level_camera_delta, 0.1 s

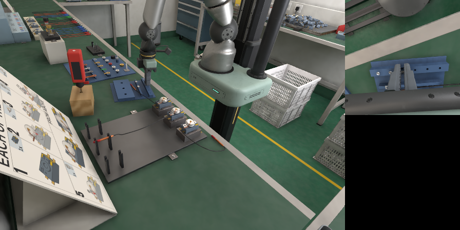R -75 474 876, 0 100 0, 34 0 -94, 6. Base. Camera 503, 5 60 80, 100 -8 0

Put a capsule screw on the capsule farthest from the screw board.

R500493500500500500499
